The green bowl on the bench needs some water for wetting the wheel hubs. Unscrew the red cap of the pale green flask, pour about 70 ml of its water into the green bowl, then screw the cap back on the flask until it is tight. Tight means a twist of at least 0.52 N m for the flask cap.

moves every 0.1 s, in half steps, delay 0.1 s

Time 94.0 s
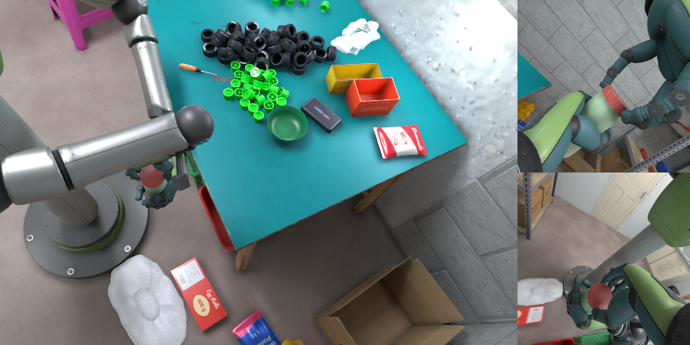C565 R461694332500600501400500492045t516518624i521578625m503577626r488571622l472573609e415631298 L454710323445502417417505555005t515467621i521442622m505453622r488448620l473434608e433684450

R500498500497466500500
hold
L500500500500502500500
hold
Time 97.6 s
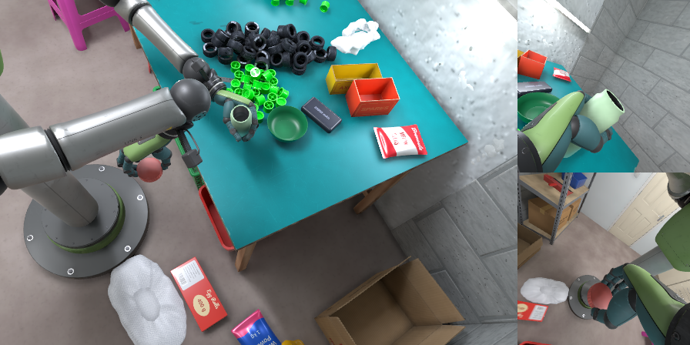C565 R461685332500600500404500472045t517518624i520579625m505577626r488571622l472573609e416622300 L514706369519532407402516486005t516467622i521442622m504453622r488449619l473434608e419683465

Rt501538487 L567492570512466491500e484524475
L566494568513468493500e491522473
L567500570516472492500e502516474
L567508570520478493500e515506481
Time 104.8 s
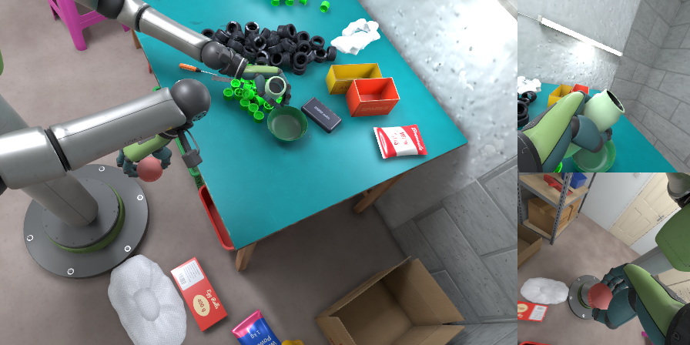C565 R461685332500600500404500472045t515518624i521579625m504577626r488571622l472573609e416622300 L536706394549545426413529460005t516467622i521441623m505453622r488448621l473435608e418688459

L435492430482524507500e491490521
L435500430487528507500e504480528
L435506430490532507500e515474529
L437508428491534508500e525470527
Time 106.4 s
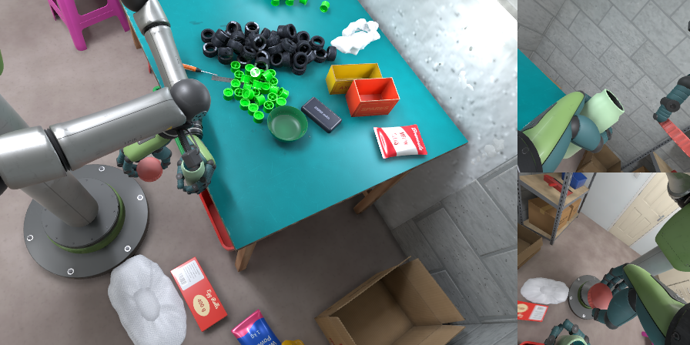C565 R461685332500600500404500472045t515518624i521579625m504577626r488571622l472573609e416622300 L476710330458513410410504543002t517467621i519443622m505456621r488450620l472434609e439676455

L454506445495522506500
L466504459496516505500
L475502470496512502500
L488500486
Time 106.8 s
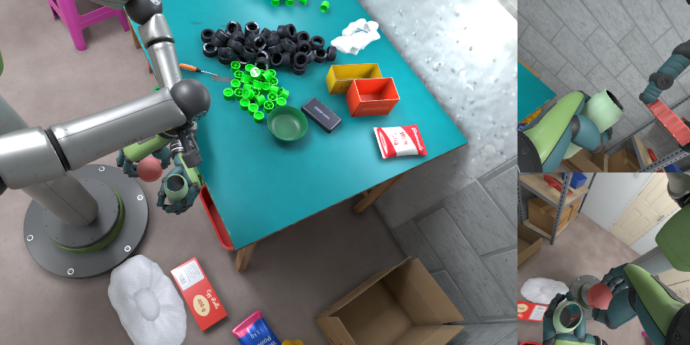C565 R461685332500600500404500472045t515518624i521579625m504577626r488571622l472573609e416622300 L466711319444507418417503556002t517467621i519443622m505456621r488450620l472435609e444677444

L496500495500502500500
hold
hold
R498502499501500496500 L484500508501500498500t502468486i501514495m500501500r500501500
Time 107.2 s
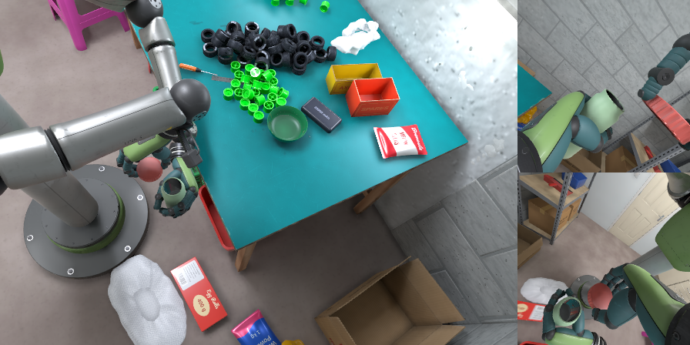C565 R461685332500600500404500472045t515518624i521579625m504577626r488571622l472573609e416622300 L465711318442506419419503558002t517467621i519443622m505456621r488450620l472435609e445677442

R498504499503500492500 L469500514
R496506499503500490500 L460500519e474510528
R496512499503500490500 L460500519
R496518499503500490500 L464502518
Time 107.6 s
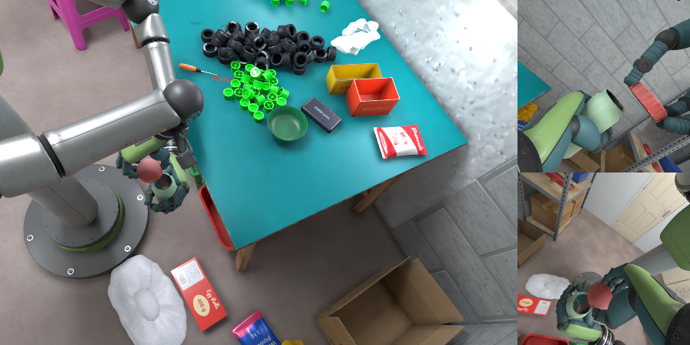C565 R461686332506600501404506472045t515518624i521579625m504577626r488571622l472573609e415622296 L459711321442507419419503558002t517467621i521444622m505456621r488450620l472434609e442678446

R496522499505500491500 L473500512
R498522499502500494500e494522485 L485500506
R498520499e496528495 Lt503467486i499514496m500504499r500502499
R500516500
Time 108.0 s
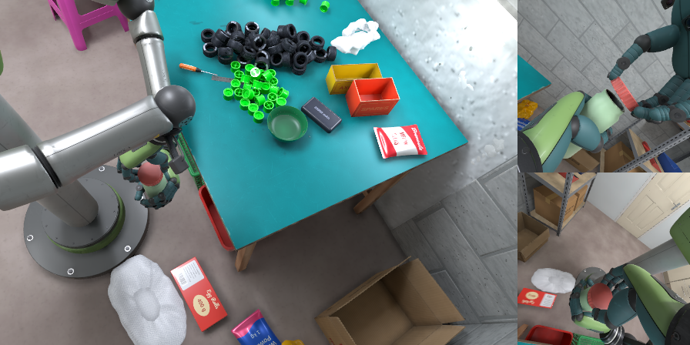C565 R460691332512599503405512472045t515518624i521579625m504577626r488571622l472573609e414625292 L454711323442507419419503558002t517467621i521444622m505456621r488450620l472434609e438680450

R500510500
R502506501
R506504502
R508502503500500503500
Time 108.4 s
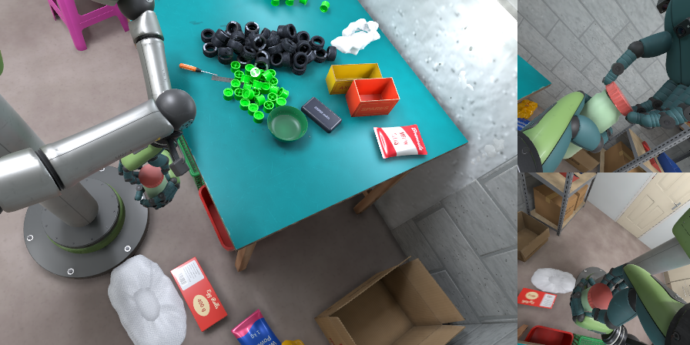C565 R461693332511599503405512472045t515518624i521579625m504577626r488571622l472573609e414627292 L454711323442507419419503558003t517467621i520443623m505456622r488450620l472435609e438680450

R506502502498500506500
R506504502497500510500
R506506502496500512500
R502506501497500510500
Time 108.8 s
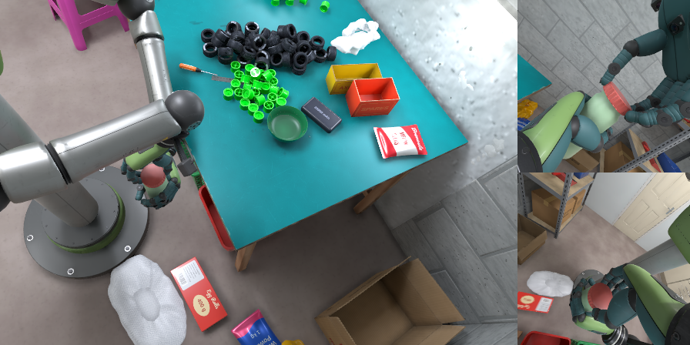C565 R462693332505600502404506472045t515518624i521579625m504578626r488571622l472573609e415628297 L454711323442506419419503558002t517467621i520443623m505456622r488450620l472435609e438680450

R499506502497500508500
R498508499498500506500
R498506499
hold
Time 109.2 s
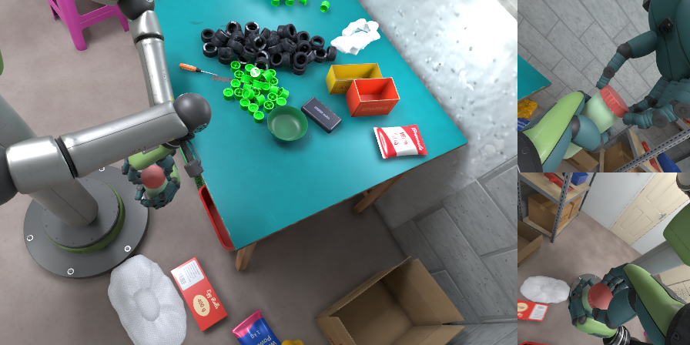C565 R461695332499600500404499472045t515518624i521579625m504577626r488571622l472573609e416630302 L454711323442506419419503558003t517467622i520443623m505456622r488450620l472435609e438680450

R500500500
L500498500
hold
hold
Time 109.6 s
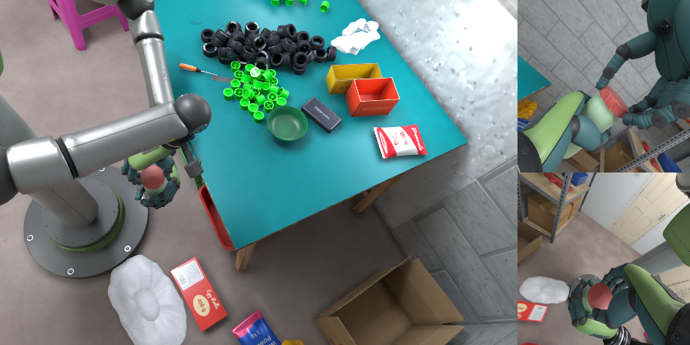C565 R461695332499600500404499472045t515518624i521579625m504577626r488571622l472573609e416630302 L454711323442507419419503558003t517467622i520443623m505456622r488450620l472435609e438680450

hold
hold
hold
hold
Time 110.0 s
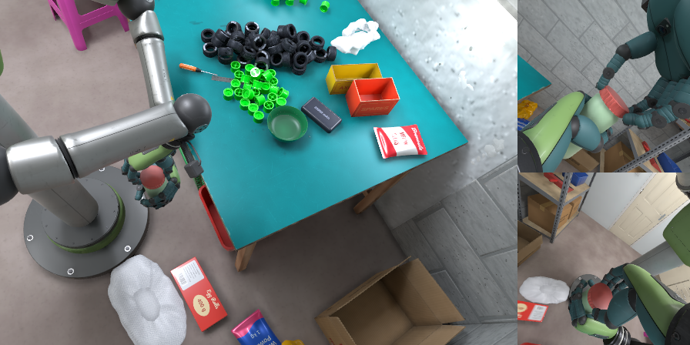C565 R461695332499600500404499472045t515518624i521579625m504577626r488571622l472573609e416630302 L454711323442507419419503558003t517467622i520443623m505456622r488450620l472435609e438680450

hold
hold
R500502500501522498500 L500500500502496501500
R500502500501548498500 L500500500502494501500
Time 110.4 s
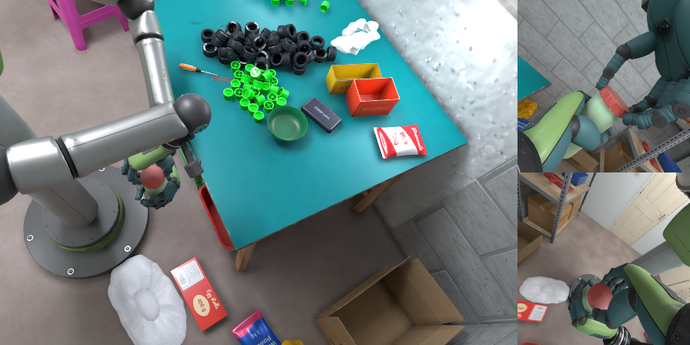C565 R461695332499600500403499474045t515518624i521579625m504577626r488571622l472573609e416630302 L454711323443507418418503558003t517467622i520443623m505456622r488450620l472435609e438680450

R500502500501574498500 L500500497500490500500
R499502502501592498500e483516447 L502498497500486500500
R498502499500602500500e475514425 L502498497502486501500
R498502499500606500500e464518409 L502498497502486501500
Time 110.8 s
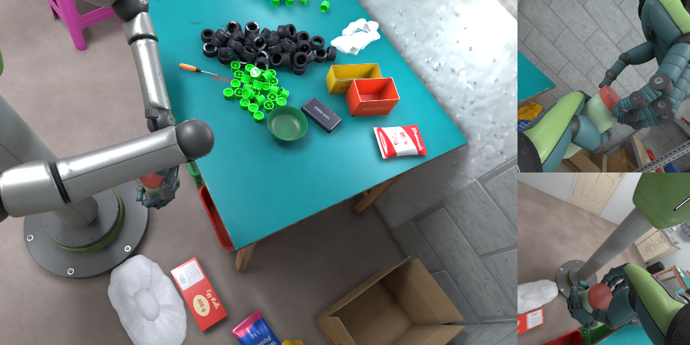C565 R461695332500600500405500533045t514518624i521579625m504577626r488571622l472573609e414634295 L455711323449507414414504551002t516467622i520444623m505456622r488450620l472434609e434683451

R497502500501610498500e451522397 L502498497502484501500
R497500500500608497500e442520395 L502498497502484501500
R496500502501608498500e436514400 L504500498502486501500
R498502503501606498500e436506410 L504500498503486500500
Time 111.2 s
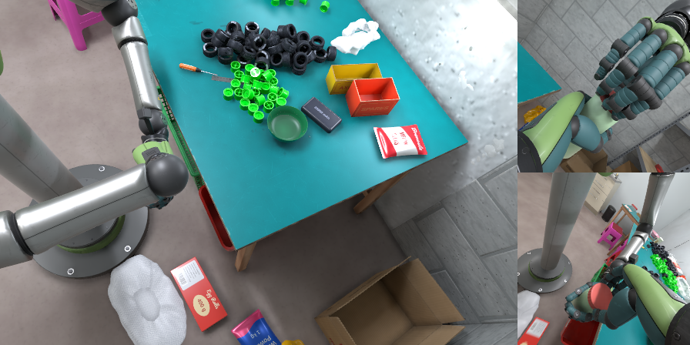C565 R461695332500600499459500591045t514518624i521578625m504577626r488571622l472573609e404638274 L456711322459506409409503541002t516467622i520444623m505456622r488450620l472434609e425688451

R498502503501604498500t505539487i498475494m501485496e440494424 L502500497503486500500
R498500503501598498500e452470438 L502500497502486501500
R498500503500584500500e469456456 L502498497502488501500
R498502503500572500500e482456471 L501500498503490500500
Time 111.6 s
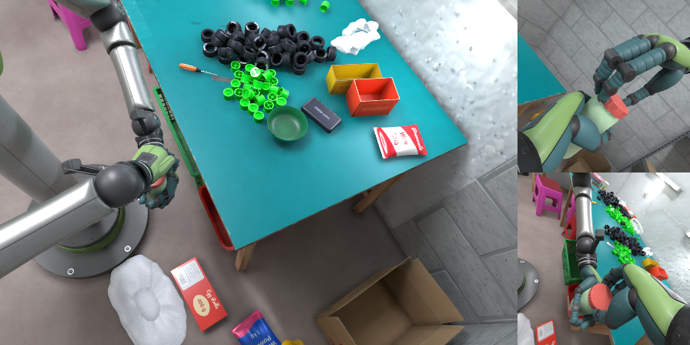C565 R461696332499600500533500594045t513518624i520578625m505577626r488571622l472573609e392635258 L457711322469506405405503531002t517467622i520444623m505456622r488450620l472434609e417693450

R498502503498566499500e492450484 L501500498503492500500
R498502503498564499500t507539487e500454493 L501500496503492500500
R498502503498564499500 L501500496502490501500
R498502503500564500500 L501500496502492501500
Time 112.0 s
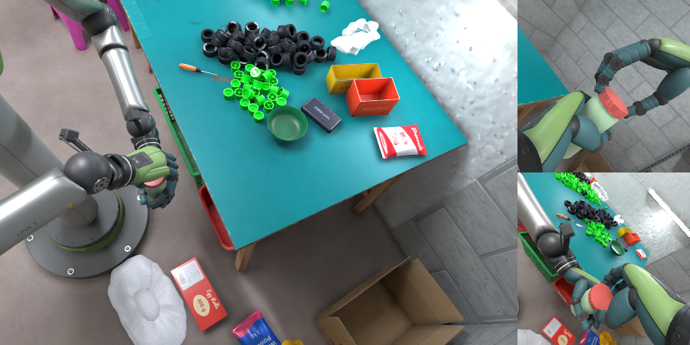C565 R460696332500600500575500566045t513518624i520578625m505577626r488571622l472573609e389626254 L458711322476506403403503525002t517467622i520444623m505456622r488450620l472434609e410696448

R499502504500566500500 L502500497503492500500
R502500504498572499500 L504500498503490500500
R500500503498576499500 L502500497502490501500
R500500503498568499500e527524534 L502500497502492501500
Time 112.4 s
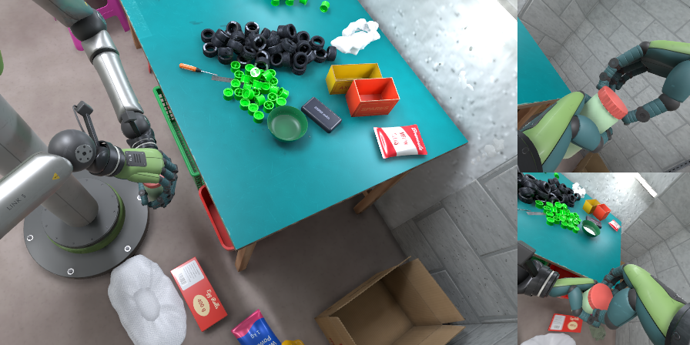C565 R460696332500600501598500520045t514518624i520578625m504577626r488571622l472573609e390630255 L458711322483506402402504517002t517467622i520444623m505456622r488450620l472434609e403699446

R500500503498558499500e529514535 L501500498503492500500
R500500503497546500500
R500500503497540500500
R502500501497538500500
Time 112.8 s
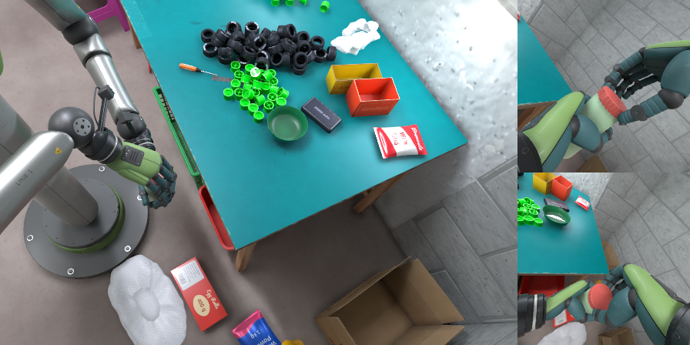C565 R460696332500600501598500479045t514518624i520578625m504577626r488571622l472573609e395634261 L459711322488507401401503513002t517467622i520444623m505456622r488450620l472435609e397701443

R502500501497536500500
R502500501497536500500 Lt504466485l500503500
R502500501497538500500e521508531 L500500497
R502500501497538500500e521506531
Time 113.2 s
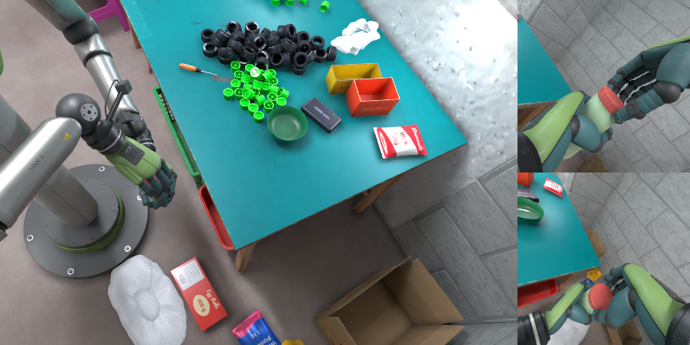C565 R460696332500600501588500453045t512518624i520578625m505578626r488571622l472573609e399637267 L459711322487507401401503513002t517467621i520444623m505457622r488450620l472435609e397701443

R502500501497538500500t510539487
R500500500497538500500
R500498500500536500500t514539487m500483495
R500498500500530500500
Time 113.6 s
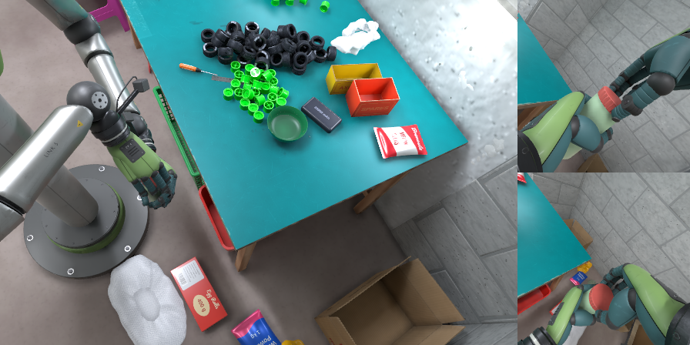C565 R461696332500600500573500431045t508518623i521578625m506579626r488571622l472573609e403640273 L459711321486507401401503514002t517468621i520444623m505457622r488450620l472435609e398701444

R500500500499520502500
R500500500499516502500t517539487
R500500500497516500500
R500500500497516500500t519539487m499482495
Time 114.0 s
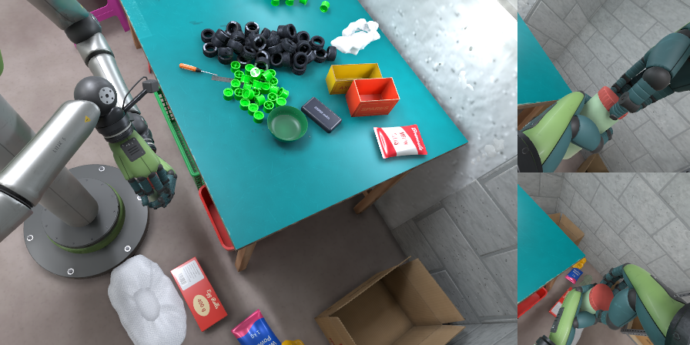C565 R461696332500600500563500423045t507519623i521578625m506579626r488571622l472573609e404642277 L459711321486507401401503515002t517468621i520444623m505457622r488450620l472435609e399700444

R500500500500496500500 L500498500500500500500
Rt521539487
hold
R500500500500506500500
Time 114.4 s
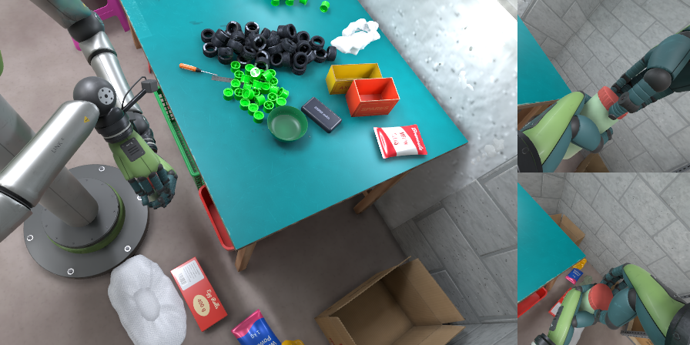C565 R461696332500600500565500424045t511518624i521578625m505579626r488571622l472573609e404642276 L459711322484507402401503516002t517467621i520444623m505457622r488450620l472435609e401700445

L500500500503494500500
R500500500t518540486
hold
Rt519540485m499483495
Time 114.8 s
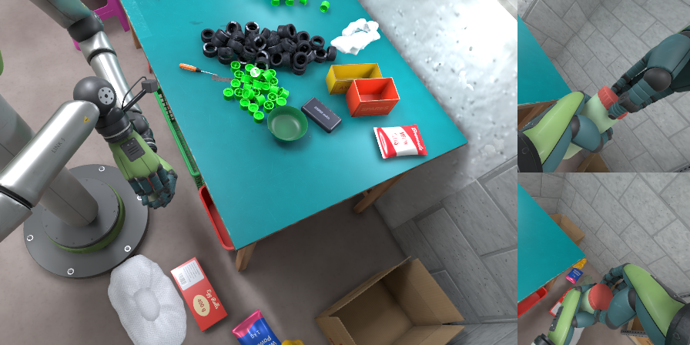C565 R461696332500600500565500424045t511518624i521578625m505579626r488571622l472573609e404642276 L459711322484507402401503516002t517467621i520444623m505457622r488450620l472435609e401700445

L500498497
Ll501503499
hold
hold
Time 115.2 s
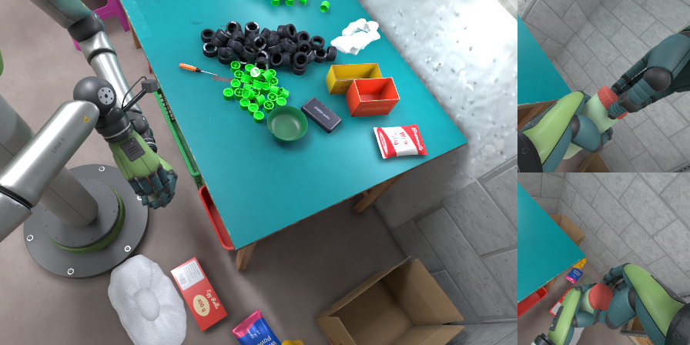C565 R461696332500600500565500424045t512518624i521578625m505578626r488571622l472573609e404642276 L459711322484507402401503516002t517467621i520444623m505457622r488450620l472436609e401700445

hold
hold
Lt503466485l500501500
hold
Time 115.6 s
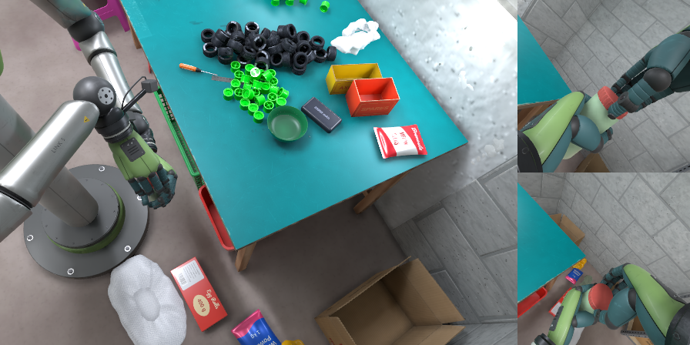C565 R461696332500600500565500424045t512518624i521578625m505578626r488571622l472573609e404642276 L459711322484507402401503516002t517467621i520444623m505457622r488450620l472436609e401700445

hold
hold
hold
hold
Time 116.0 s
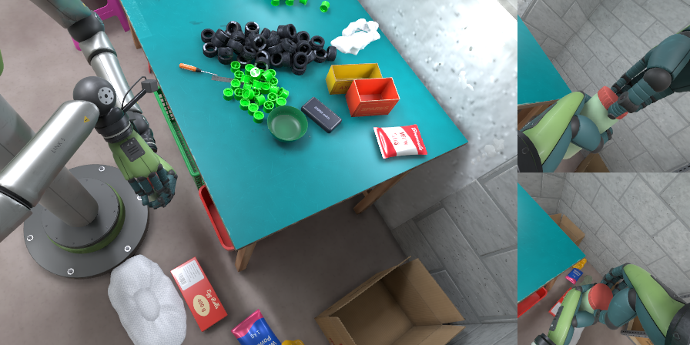C565 R461696332500600500565500424045t512518624i521578625m505578626r488571622l472573609e404642276 L459711322484507402401503516002t517467621i520444623m505457622r488450620l472436609e401700445

hold
hold
hold
R500500500500504500500t514533490i498479495m499486496
